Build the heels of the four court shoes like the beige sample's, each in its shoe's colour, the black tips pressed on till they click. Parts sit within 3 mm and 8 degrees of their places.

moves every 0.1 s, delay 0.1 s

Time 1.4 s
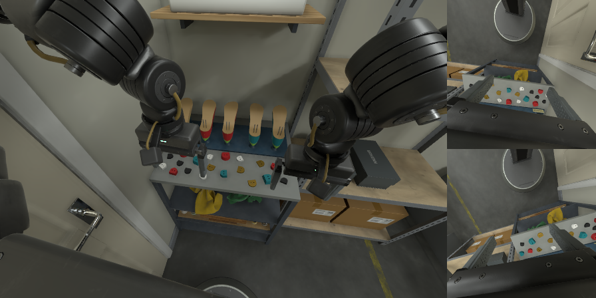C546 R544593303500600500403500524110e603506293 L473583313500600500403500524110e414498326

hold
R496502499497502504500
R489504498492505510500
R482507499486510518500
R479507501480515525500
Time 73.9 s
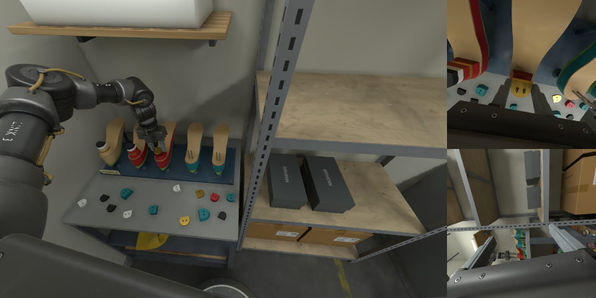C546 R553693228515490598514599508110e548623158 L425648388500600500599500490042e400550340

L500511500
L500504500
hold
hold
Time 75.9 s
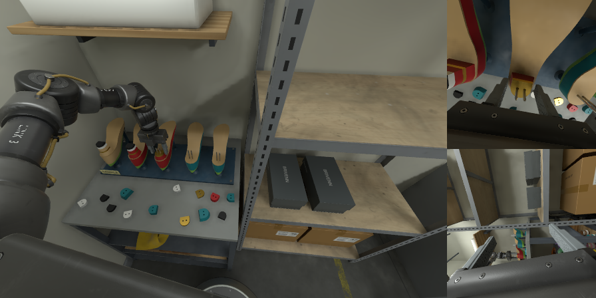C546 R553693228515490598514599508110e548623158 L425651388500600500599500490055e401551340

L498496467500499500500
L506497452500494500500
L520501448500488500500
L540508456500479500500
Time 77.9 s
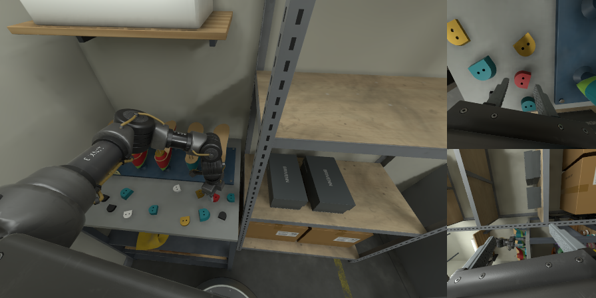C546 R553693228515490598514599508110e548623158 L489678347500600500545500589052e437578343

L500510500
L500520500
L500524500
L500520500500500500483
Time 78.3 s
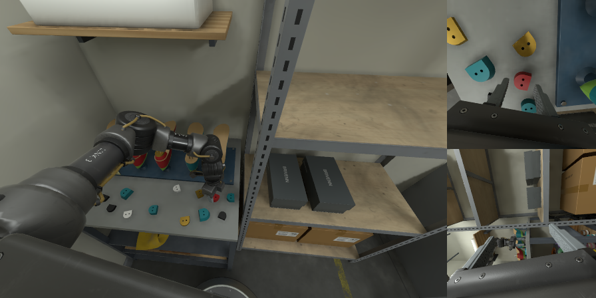C546 R553693228515490598514599508110e548623158 L490682347500600500545500589052e438582342

L500513500
hold
hold
L499500500500500500496
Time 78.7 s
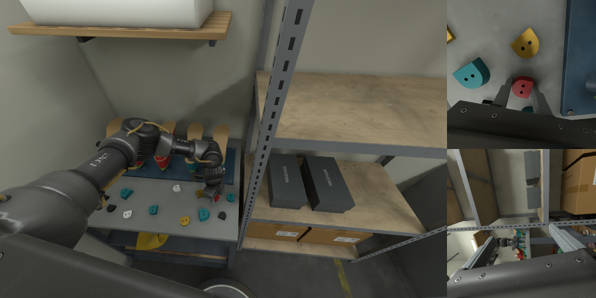C546 R553693228515490598514599508110e548623158 L489687347500600500545500589037e439585342

hold
hold
L500500500
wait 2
L500485500
L500468500e494478507
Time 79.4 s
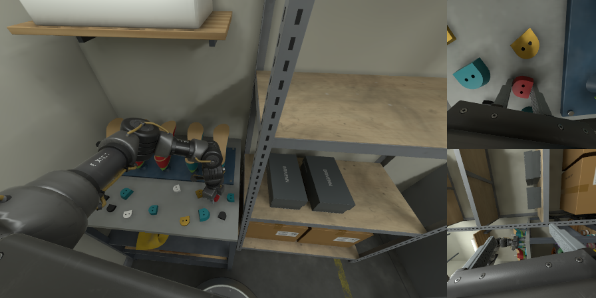C546 R553693228515490598514599508110e548623158 L489685347500600500545500589037e438584342

L500450501e492466510
L498442500e490460510
L491438506500498500500e482458508
L479442512500496500500e478450507
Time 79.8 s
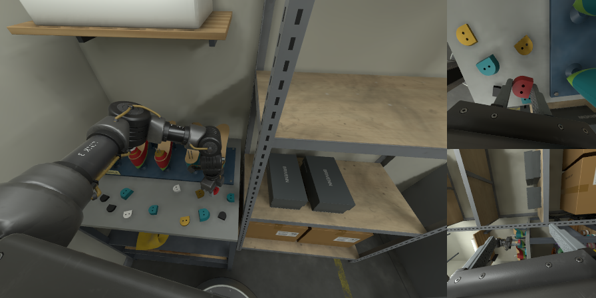C546 R553693228515490598514599508110e548623159 L488664348500600501544499590037e433569346

L464456521499494500500e466456502
L452468527499492500500e457469497
L446477532499490500500e454479493
L445481533500490500500
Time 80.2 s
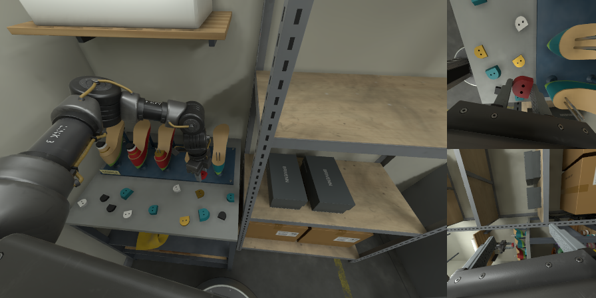C546 R553693228515490598514599508110e548623158 L472649358500600500535500594037e418555345

L445480533500490500500
L445481532500490501500
L445481532500490501500e470479489
L445483532500491501500e477479490
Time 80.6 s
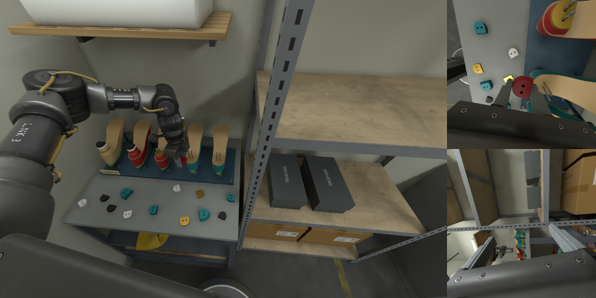C546 R553693228515490598514599508110e548623159 L450642371500600499522500598037e403549341

L445487533501492500500e479486490
L447494532500493500500e485497493
L455499527500494500500e491500496
L466502520500496501500
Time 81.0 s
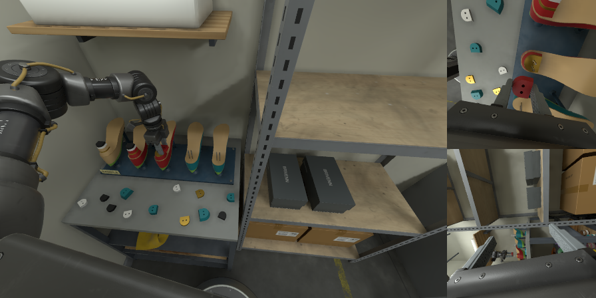C546 R553693228515490598514599508110e548623158 L430638384501600499512501599037e397546338

L482503510501498501500
L494501504
hold
hold
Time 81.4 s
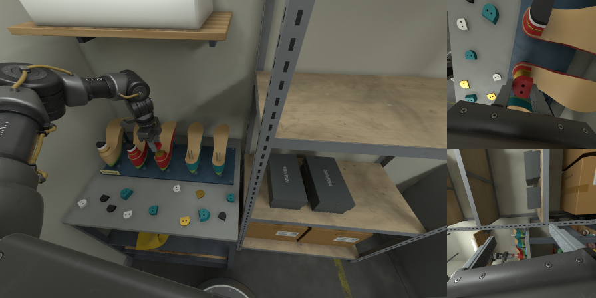C546 R553693228515490598514599508110e548623159 L425639386500600500510500599037e396546338

hold
L501502500
L501505500
L501510499
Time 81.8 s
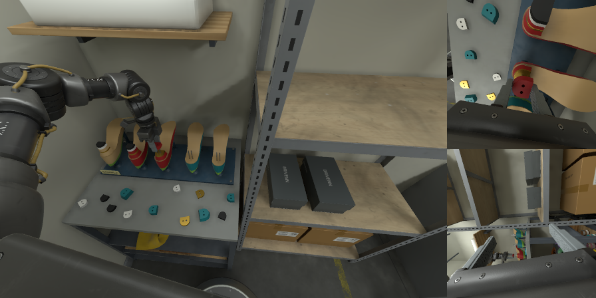C546 R553693228515490598514599508110e548623159 L425640386500600500510500599037e397547338

L501515499
L500521500
L500524500
L500516500
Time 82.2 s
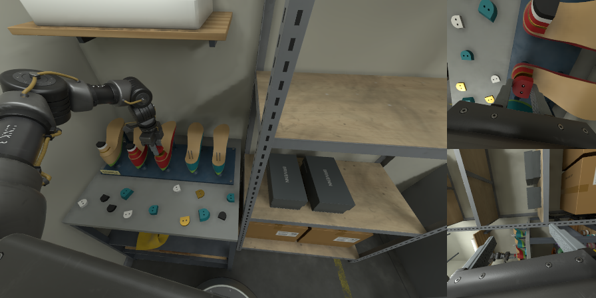C546 R553693228515490598514599508110e548623159 L425648386500600500510500599037e398552339

L500506500
hold
hold
hold
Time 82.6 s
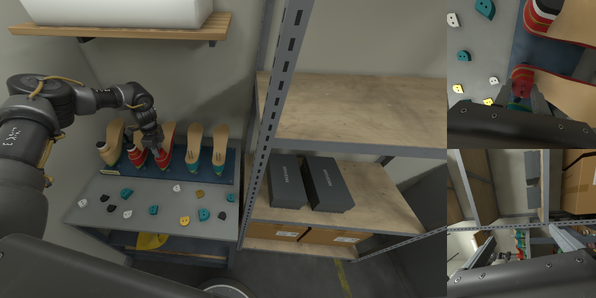C546 R553693228515490598514599508110e548623159 L425649386500600500510500599037e398553339

L500500500500500500513
hold
hold
hold
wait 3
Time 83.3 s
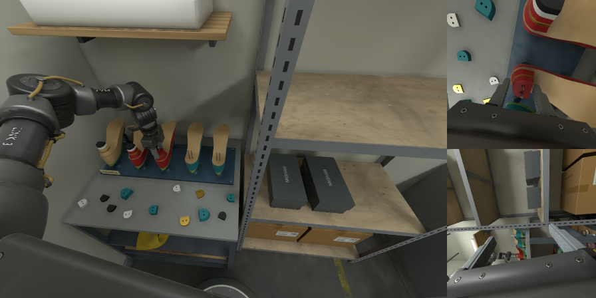C546 R553693228515490598514599508110e548623159 L425649386500600500510500599050e398553339

hold
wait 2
L500485500
L498471499500499500500
L486464493500491500500
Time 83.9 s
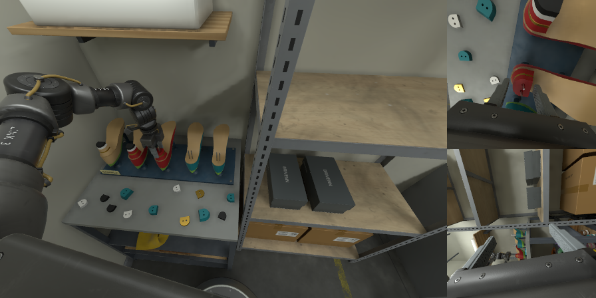C546 R553693227515490598514599508110e548623158 L425644386500600500510500600050e396550338

L471472484500482500497
L455489477500471500500
L447508473500462500500e456505471
L444521472500456500500
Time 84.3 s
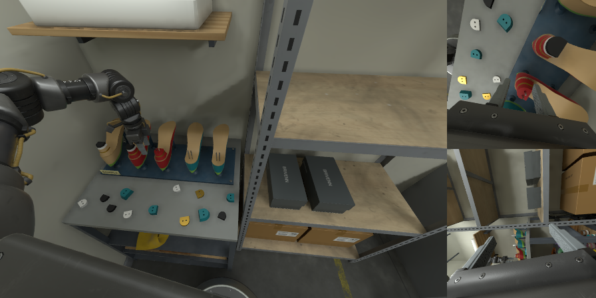C546 R553693228515490598514599508110e548623159 L409639379500600501474499596047e382547329

L446526472500454501500
L447527472500453501500
L447527472500453501500
L446527472501452501500
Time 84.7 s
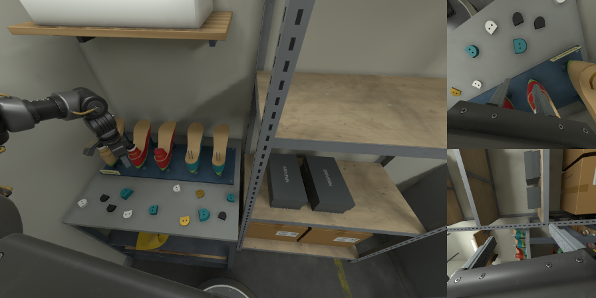C546 R553693228515490598514599508110e548623158 L388649368498600500421499561047e367554317

L445528472501453502500
L445528472502452501500e478509472
L446527472502453501500
L446527472502452501500
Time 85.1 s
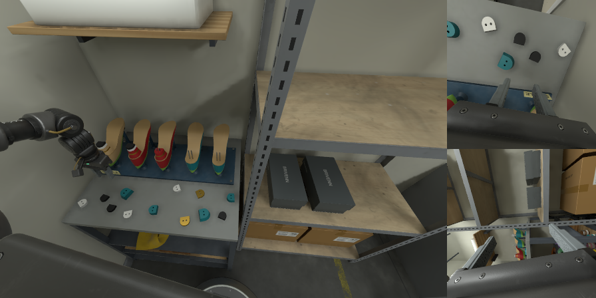C546 R553693228515490598514599508110e548623158 L366660357497600500400497500047e359558306

L446527472502452501500
L446527473503453501500
L449527474503456502497
L461525480502466501500
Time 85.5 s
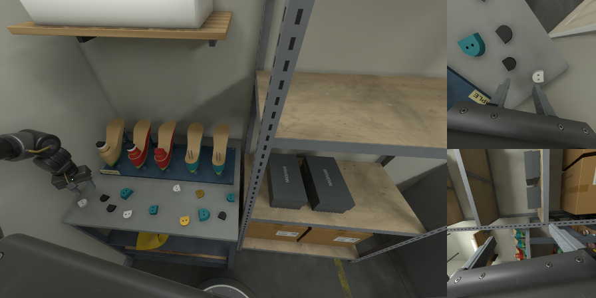C546 R553693228515490598514599508110e548623158 L347670347495600501416496446047e355562299

L476522487501478501500
L490514495501490501500
L497506498
L500500500500500500500
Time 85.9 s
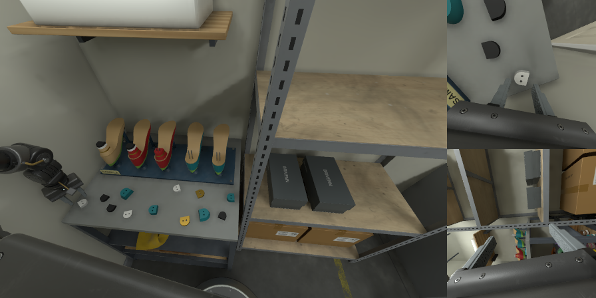C546 R553693227515490598514599508110e548623158 L338677343494600501434497425044e355566298

hold
hold
L500500500500500500500
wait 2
L501510500
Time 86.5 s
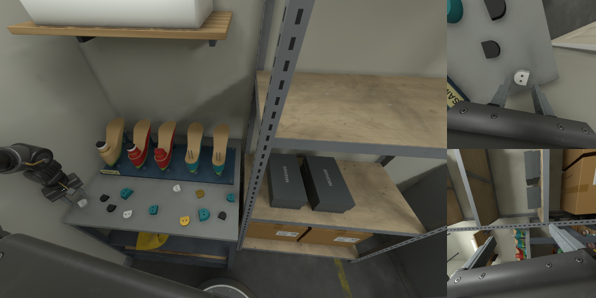C546 R553693228515490598514599508110e548623158 L338677343494600501434497425044e355566298

L502520500500499500500
L502524501
L500520501500499500487
L500512500
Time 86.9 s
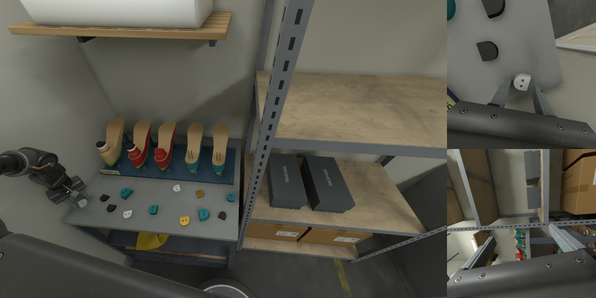C546 R553693228515490598514599508110e548623158 L338684343494600500435496424044e358571301

L501506499
L500501500
hold
L500501500500500500496
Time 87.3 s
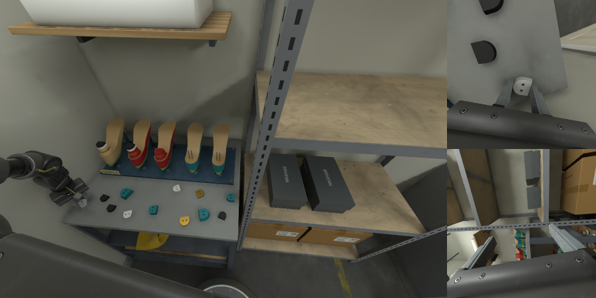C546 R553693228515490598514599508110e548623159 L338686343494600500435497424033e358572302

hold
hold
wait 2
L503486501500504500500
L510472503500509500500
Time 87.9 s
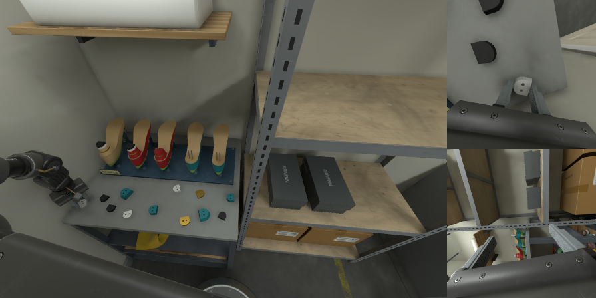C546 R553693228515490598514599508110e548623158 L338686343494600500435496425033e358571301

L525462507499522499500e490472491
L542462511498536498500e494477495
L553463514498545498500e497480499
L556466516498548498500e501485503
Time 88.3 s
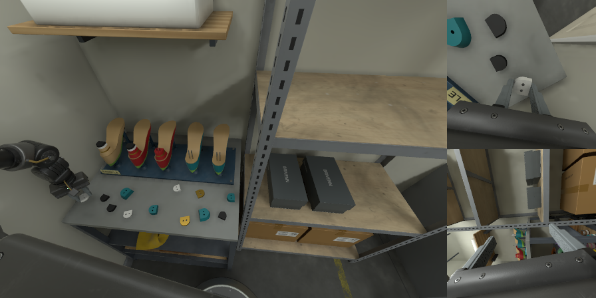C546 R553693228515490598514599508110e548623158 L350672346496600501412497452033e354562298

L556469516499549498500e504487509
L556469515499549498500
L557469515500549498500
L557469516500549498500
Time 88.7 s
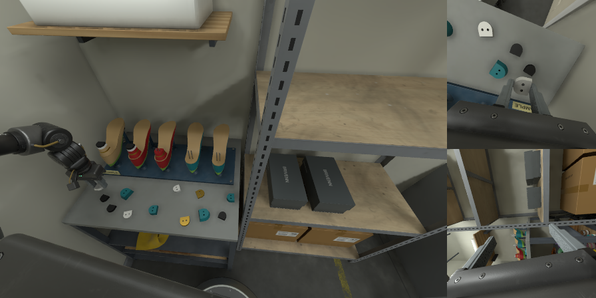C546 R553693228515489598514599508110e548623159 L372660352499600502401499517033e357558302

L556469515500549499500
Re500500499 L556469515501549499500e517487525
L557469516501549499500e521485528
L555470518501548499500e524485530
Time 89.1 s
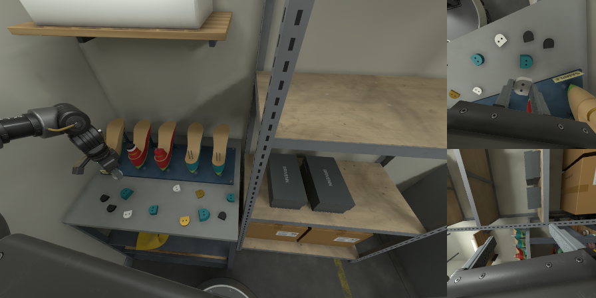C546 R553693228515490598514599508110e548623158 L394647358502600503434499575033e363553312

L553475526502545499500e529486533
L550482536502541499500e536488537
L543491547502533500500e545491540
L535499552501524500500
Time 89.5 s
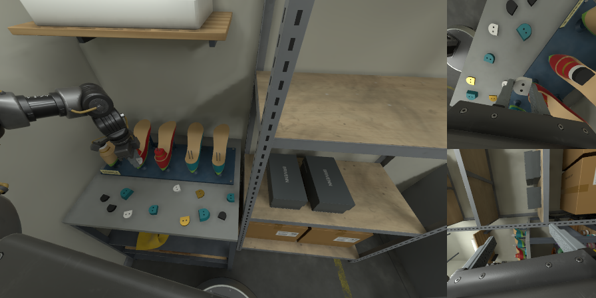C546 R553693228515489598514599508110e548623159 L415638369505600503488498599033e377548326

L525503547501516500500
L518503535501511500500
L509502519
L503500507501502500500
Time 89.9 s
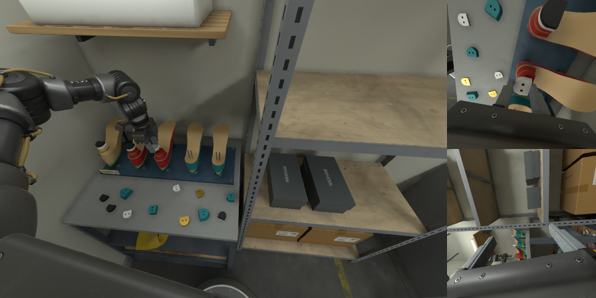C546 R553692227515490598514599508110e548622158 L425638385505600502510497600033e391548335

hold
hold
hold
L500502500
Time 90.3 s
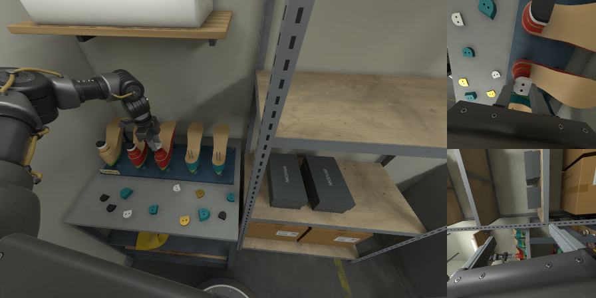C546 R553692228515490598514599508110e548622158 L425638386506600503510497599033e392548336

L499504500
L499508500
L499510500
L500512500
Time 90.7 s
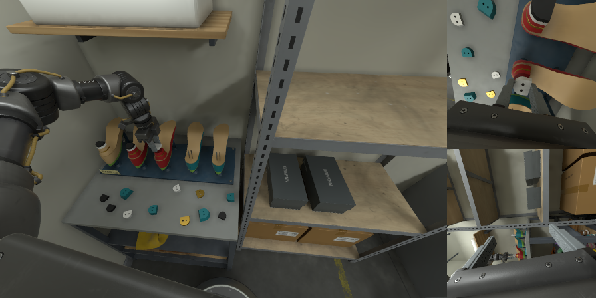C546 R553692228515490598514599508110e548622158 L425641387506600503510497599033e392549336

L500512500
L500508499
hold
hold
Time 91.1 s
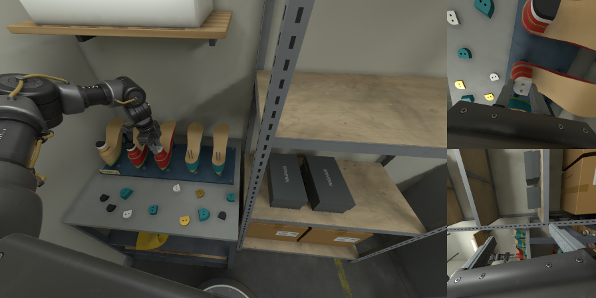C546 R553692228515490598514599508110e548622158 L425644386505600503510497599033e392551336

hold
hold
L500501500500500500513
hold
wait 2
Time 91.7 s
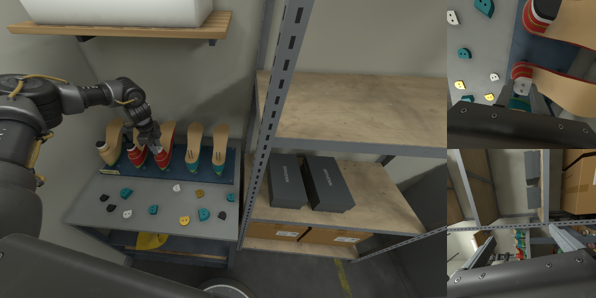C546 R553692228515490598514599508110e548622158 L425644386505600503510497599043e392551336

hold
L501499500
hold
hold
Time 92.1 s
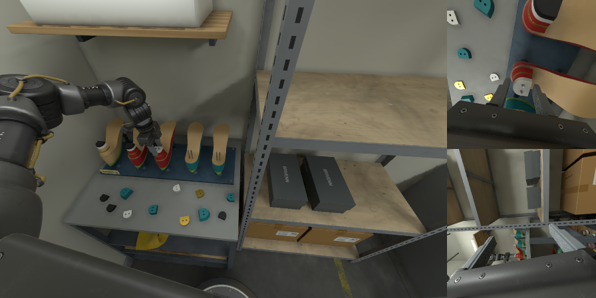C546 R553692228515490598514599508110e548622158 L425644386506600503510497599046e392551336

hold
L496487498500501500500
L489476493
L471478483500502500500
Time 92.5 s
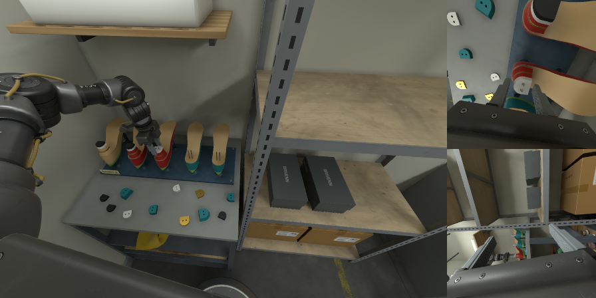C546 R553692227515490598514599508110e548622158 L423640385506600503511496599046e390549334

L455492473500503501500e460492473
L446510468500504501500e458500469
L448524469499505501500
L450534470499505501500
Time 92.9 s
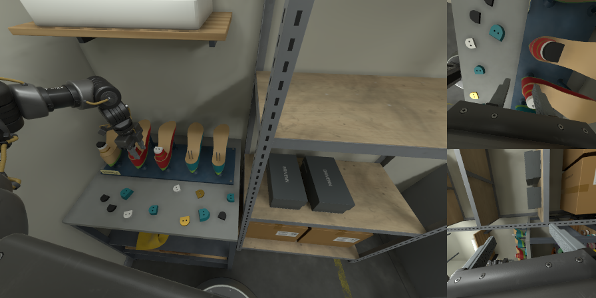C546 R553693228515489598514599508110e548623159 L404643375505600503516497599046e375549324

L451535471499506502500
L451535470499506502500
L452533471500505502500
L451534470500505501500
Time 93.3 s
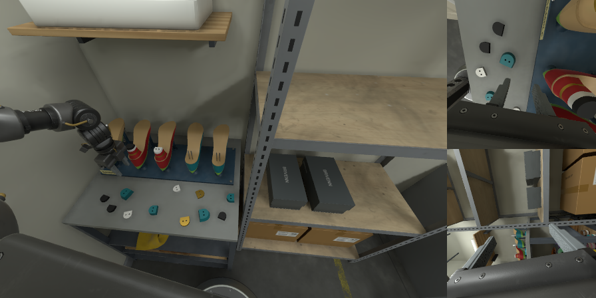C546 R553694228515490598514599508110e548623159 L385657363502600501524498597046e364555313

L451534470500505501500
L451534471499506502500
L454533473499505502500
L466529480500504501500
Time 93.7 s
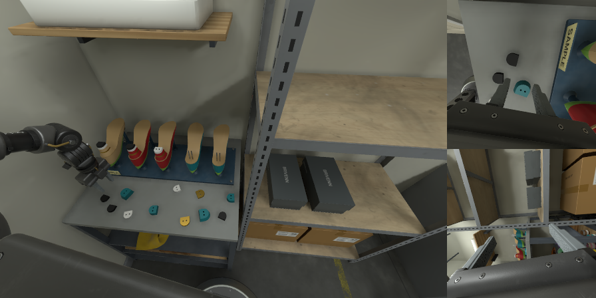C546 R553694228515490598514599508110e548623159 L365671352501600500531500595046e359561305

L478525486
L490515494500501501500
L497506498
hold
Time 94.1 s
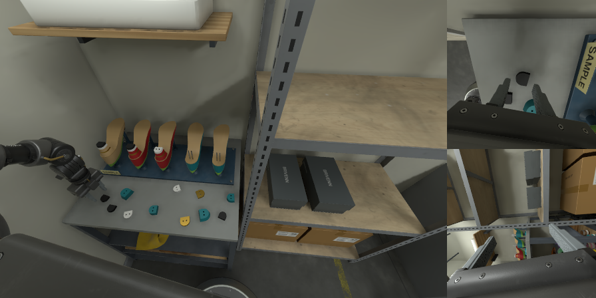C546 R553694228515490598514599508110e548623159 L359677348500600500533500594046e359564304

L501499500500500500500
hold
L500505500
L501515500500501500500
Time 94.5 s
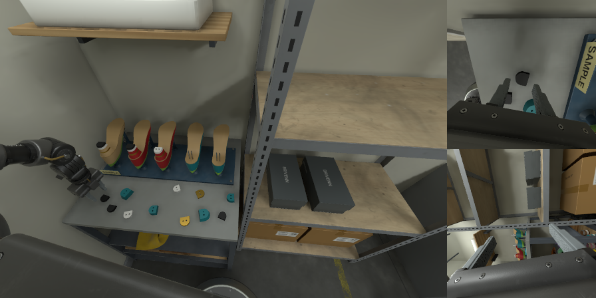C546 R553694228515490598514599508110e548623159 L359678348500600500533500594046e359564305

L502522500
L501523500
L501517500
L500508500
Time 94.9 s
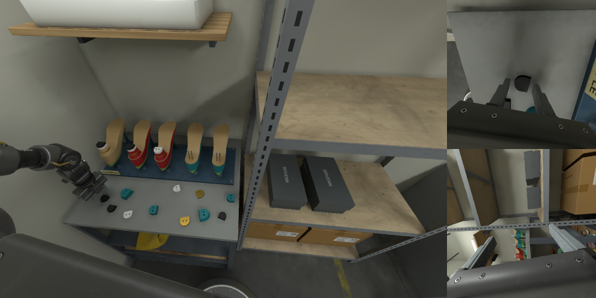C546 R553694228515490598514599508110e548623159 L360686348500600500534500594046e361569307

hold
hold
L500500500500500500482
hold
hold
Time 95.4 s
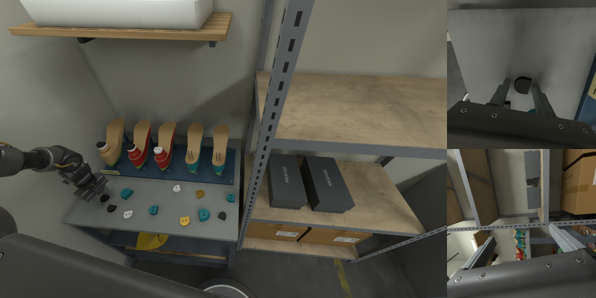C546 R553694228515490598514599508110e548623159 L360687348500600500534500594046e362569308

hold
hold
hold
L500500500500500500497
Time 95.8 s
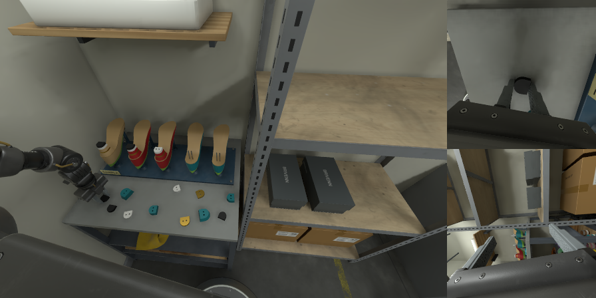C546 R553694228515490598514599508110e548623159 L360687348500600500534500594030e362569308

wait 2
L500485500
L500468500
L500450500
L503441500
